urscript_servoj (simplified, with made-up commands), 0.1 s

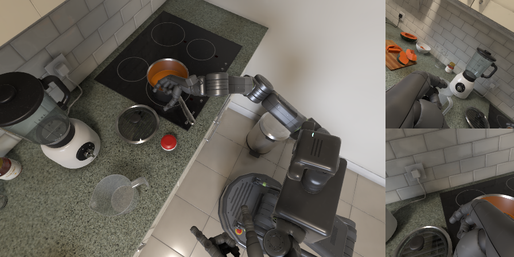R joints 121 13 -58 73 -131 82 -82, 721 10 154, 40 61 -68, 86 -50 5, 48, tips 15 4 124, 15 89 125, 6 44 75, -10 40 66, -22 39 60. L joints 61 128 24 115 -65 65 -68, 375 282 321, 72 -58 -38, -64 -77 -4, 72, tips 15 12 123, 16 -105 124, 6 -44 75, -10 -40 66, -22 -39 60. Torso joints 82. Camera 452 322 775, 16 -39 -91, -87 -50 6
right: servoj([2.1100, 0.2227, -1.0107, 1.2803, -2.2933, 1.4357, -1.4342])
right: rq_move(128)
right: set_thumb([0.015, 0.004, 0.124])
right: set_index([0.015, 0.089, 0.125])
right: set_middle([0.006, 0.044, 0.075])
right: set_ring([-0.010, 0.040, 0.066])
right: set_little([-0.022, 0.039, 0.060])
left: servoj([1.0716, 2.2426, 0.4142, 2.0079, -1.1347, 1.1300, -1.1845])
left: rq_move(64)
left: set_thumb([0.015, 0.012, 0.123])
left: set_index([0.016, -0.105, 0.124])
left: set_middle([0.006, -0.044, 0.075])
left: set_ring([-0.010, -0.040, 0.066])
left: set_little([-0.022, -0.039, 0.060])
set_torso([0.082])

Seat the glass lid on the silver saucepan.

right: servoj([2.1242, 0.0932, -1.0508, 1.0575, -2.2942, 1.3752, -1.4966])
right: set_ring([-0.010, 0.040, 0.067])
left: servoj([1.0717, 2.2425, 0.4151, 2.0078, -1.1337, 1.1298, -1.1848])
left: set_index([0.016, -0.106, 0.124])
left: set_little([-0.021, -0.039, 0.060])
